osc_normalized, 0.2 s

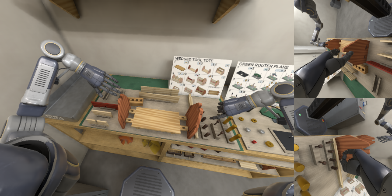R 477 -348 155, 48 10 -87, -47 87 -16, 0, tips 33 78 94, 29 110 121, 5 40 64, -10 37 59, -22 38 54. L 478 288 267, 54 -19 -82, 49 87 12, 45, tips 73 -74 96, 25 -132 108, 4 -135 117, -16 -119 117, -34 -99 104. Base. Head 9 49. Camera 111 12 625, 65 10 -75, 15 -99 0

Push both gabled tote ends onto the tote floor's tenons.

[0.000, 0.000, 0.000, 0.000, 0.000, 0.000, 1.00, 0.000, 0.000, 0.000, 0.000, 0.000, 0.000, 0.000, 0.000, 0.000, 0.000, 0.000, 0.000, 0.000, 0.000, 0.000, 0.000, 0.000, 0.000, 0.000, 0.000, 0.000, 0.44, -0.012, -0.030, -0.032, 0.002, -0.012, -0.014, -0.001, -0.008, -0.007, 0.000, -0.012, -0.012, -0.008, -0.040, -0.036, 0.000, 0.000, 0.000, 0.000, 0.000]
